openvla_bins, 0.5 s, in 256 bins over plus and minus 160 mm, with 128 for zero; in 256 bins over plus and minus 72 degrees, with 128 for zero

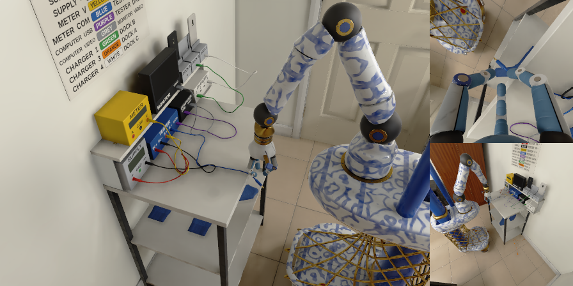R 157 98 1224, 1 73 68, -93 -25 28, 25, tips 0 -21 147, 18 10 147, -18 11 147. Base. Camera 1749, -4 -74 -67

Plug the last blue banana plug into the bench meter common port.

128 141 137 131 129 127 46 128 128 128 128 128 128 128 128 128 128 128 128
